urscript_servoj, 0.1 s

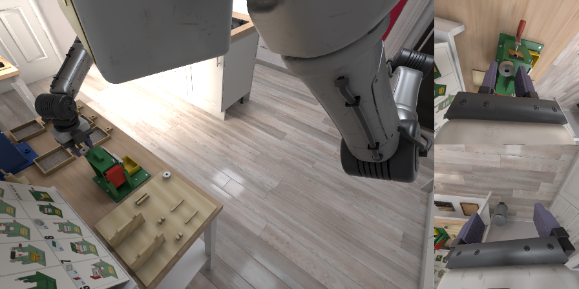R joints 34 20 -29 77 -145 96 -10, 575 -235 314, 3 7 -100, 52 -85 -5, 94. L joints -2 48 -129 108 -31 -71 -119, -197 277 170, 0 0 -100, 94 35 0, 35. Torso joints 692. Base. Camera -111 -393 721, 41 56 -72, 82 -57 3
servoj([0.5915, 0.3549, -0.5046, 1.3364, -2.5294, 1.6789, -0.1673]) # right
rq_move(0) # right
servoj([-0.0409, 0.8337, -2.2495, 1.8793, -0.5465, -1.2455, -2.0852]) # left
rq_move(160) # left
set_torso([0.692])
set_base([0.000, 0.000, 0.0000])

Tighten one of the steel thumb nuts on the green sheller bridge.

servoj([-0.1520, 0.8855, -2.0949, 1.8827, -0.5870, -1.2000, -1.6626]) # left
